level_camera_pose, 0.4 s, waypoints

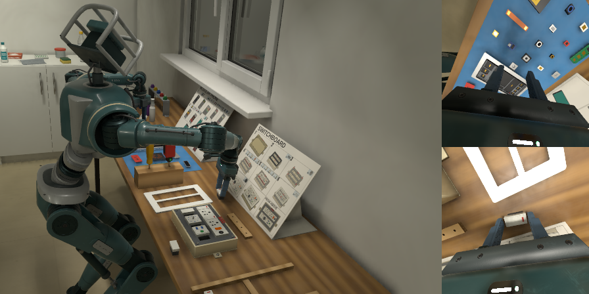R 67 779 1430, -14 99 -4, -28 0 96, 51. L -353 697 1955, 0 100 0, 65 0 76, 48. Base. Camera 814, 3 38 92, 100 -9 0
R517695608486599496472500596051 L412674739500600500565500576048 B500500500

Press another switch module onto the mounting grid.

R517695608487599496472500596033
